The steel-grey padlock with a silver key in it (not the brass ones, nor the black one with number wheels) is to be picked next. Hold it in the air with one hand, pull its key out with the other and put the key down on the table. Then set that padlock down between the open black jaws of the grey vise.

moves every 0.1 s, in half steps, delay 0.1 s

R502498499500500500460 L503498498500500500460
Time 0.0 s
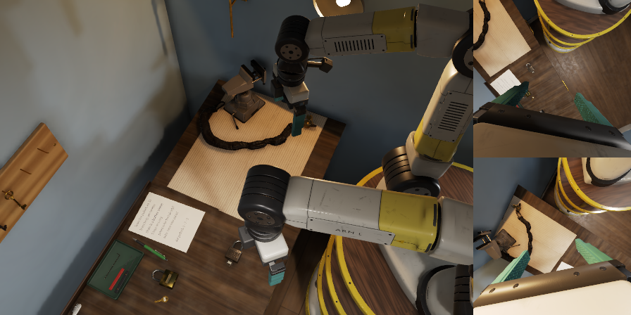C558 R522732418500600500532500405110e605645394 L503716320500600500532500405110e589649299

R501504494499504498460 L500504500500506500460
R499512491499512496460 L495514503500514500460
R495524484498524494500 L491528508500526500500
R489534476498534489500 L486540512500538500500
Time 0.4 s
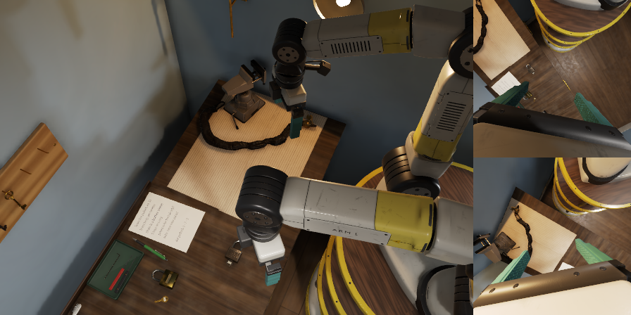C558 R521735417503600499523498403091e601645394 L501719321500600500522500402092e587650299

R485544469497544488460 L481552515501550502460
R481552464497552485480 L478562517501558502470
R482556462496556483500 L477566520500562500500
R481558460496558483500 L476566521500564500500
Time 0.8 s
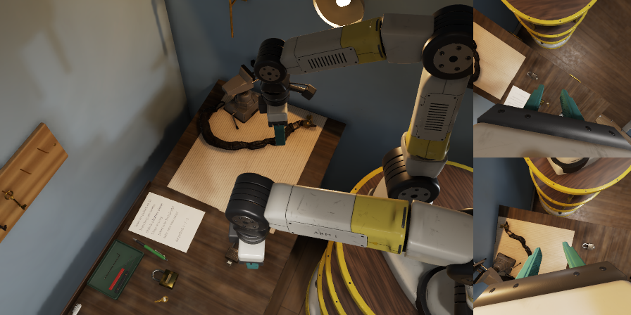C558 R517746409513599494485496401050e587646394 L496732325500600500480500402041e580653300

R480558458495558484500 L476566521500564500500
R479556457493558483500 L474566519501564502500
R477556458492558484500 L474566519501564502500
R477558458490558488500 L474566519501562502500
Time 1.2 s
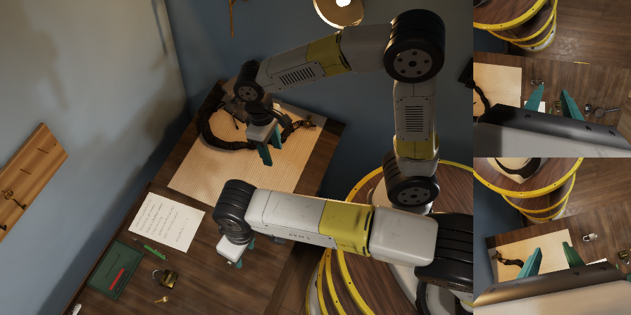C558 R511759400521596482444497417050e571649395 L490747329501600500436500423041e570658300

R477558458489560491500 L474566519501562502500
R476556456486560490500 L476564518501564502500
R473556456485558491500 L476564518500564500500
R471556457484558494500 L474566519500564500500
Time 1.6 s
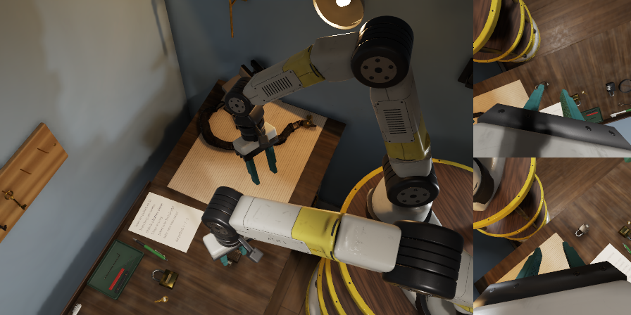C558 R505772391517592464413497451050e559653396 L484762334501600500408501461041e560665300

R471556457483558497500 L474568519501564502500
R471556457482558498500 L476566521501564502500
R469558456482558498500 L482572531501562502500
R467562457483558499500 L494580545501562502500
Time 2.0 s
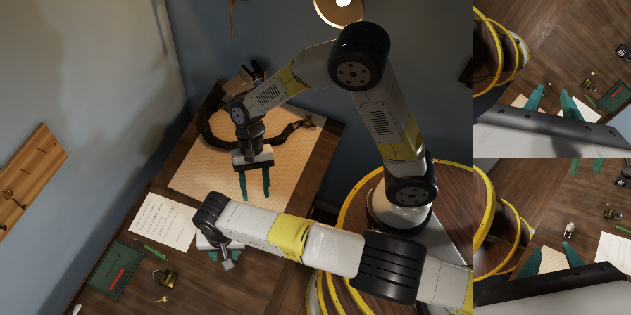C558 R498785381501585448400497493050e550658399 L478777339501600500400501509041e550675301

R467572454483556499500 L506578553499554503500
R466586453484554501500 L519570557499542503500
R469590456487546502500 L522554548501528502500
R479582464489536502500 L519534536500516500500
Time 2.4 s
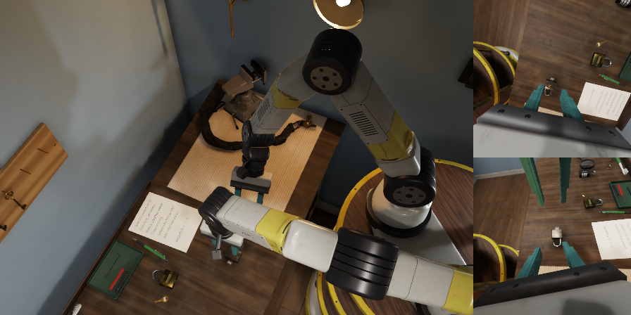C558 R491804372480579442405500532050e538669405 L480793351500600500409500541041e543683306

R487562473495524503500 L512516518500508500500
R492542484498514504500
R496522491 L504498499
R499508496
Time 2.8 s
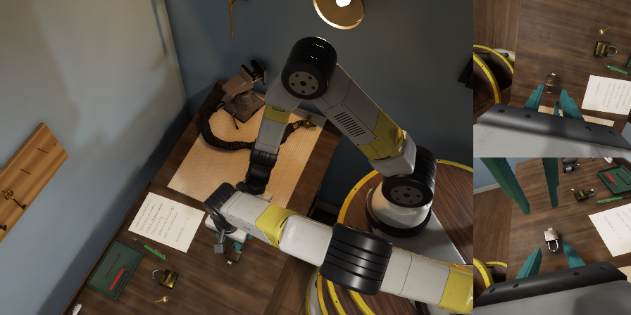C558 R488814368472577442410501544050e530677410 L482795354500600500410500544041e543684307

L502498499
hold
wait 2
R503496498
R505496497 L503496498
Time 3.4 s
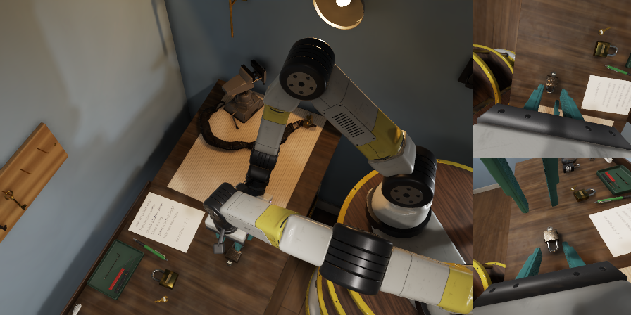C558 R488814368472577442410500543050e530677410 L482795354500600500410500544041e543684307

hold
L503498498
R502498499
hold
R501502497500502500489
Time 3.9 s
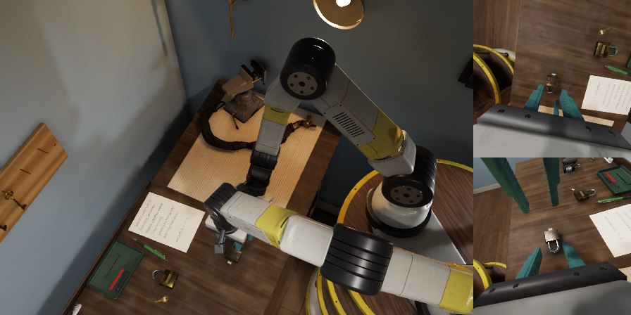C558 R488814367472577442410500543050e531677409 L482795353500600500410500544041e543683307

R498514494
R495528489
R493536486
R493538483500502500500
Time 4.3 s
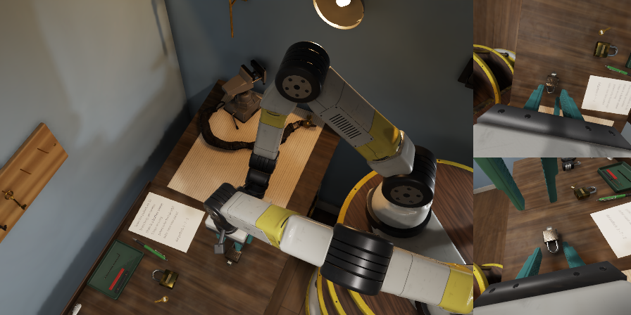C558 R487821365472577442410501544050e526682410 L482795353500600500410500544041e543683307

R492532481
R492526481
R495516484
R497510488
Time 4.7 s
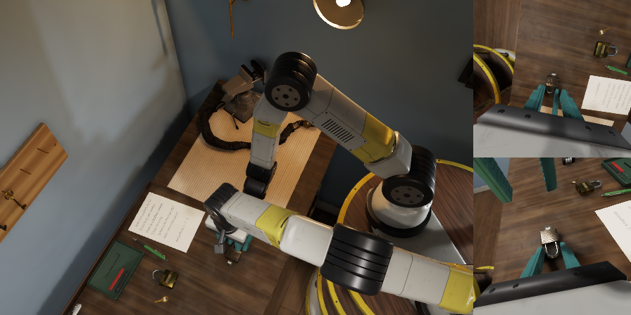C558 R485826362472577442411501545039e521688409 L482795353500600500410500544041e543683307

R497504492
R501502494501500502461
hold
hold
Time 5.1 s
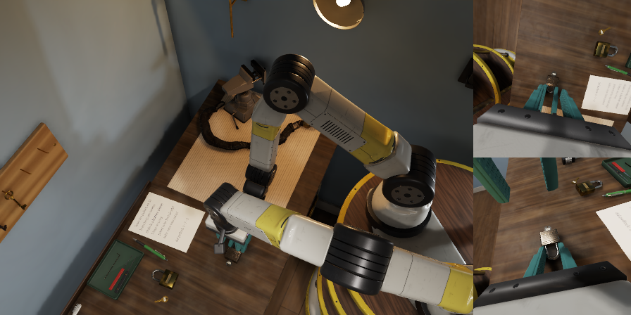C558 R485826361471577443411500545031e521688409 L482795353500600500410500544041e543683307

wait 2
R502502496
hold
R502492496
R503480498 L500498500
R504464502 L498498501501500502500
